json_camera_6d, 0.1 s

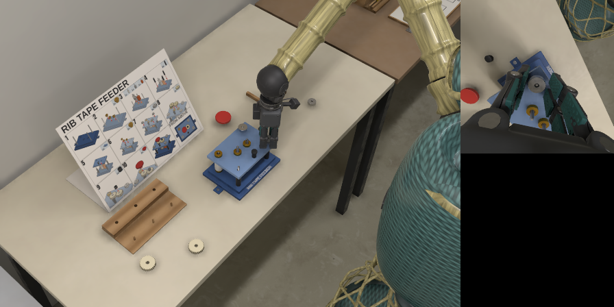R 112 -48 1791, 0 63 78, -1 78 -63, 36. Base. Camera 1486, 0 -63 -78
{"arm": {"position": [0.112, -0.048, 1.791], "rotation": [1.000, 0.012, -0.004, -0.012, 0.778, -0.628], "gripper": 0.036}, "base": [0.000, 0.000, 0.000]}

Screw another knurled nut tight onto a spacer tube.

{"arm": {"position": [0.112, -0.047, 1.792], "rotation": [0.900, -0.337, 0.276, 0.436, 0.701, -0.564], "gripper": 0.036}, "base": [0.000, 0.000, 0.000]}
